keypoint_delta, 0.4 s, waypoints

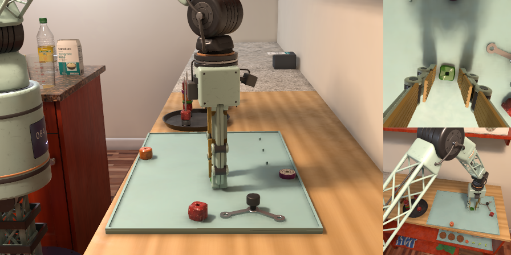R 45 394 924, 0 100 0, 8 0 -100, 49. Base. Camera 1308, -1 30 95, 100 3 0

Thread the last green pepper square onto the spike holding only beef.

R500500500502500479499501520 B500500500
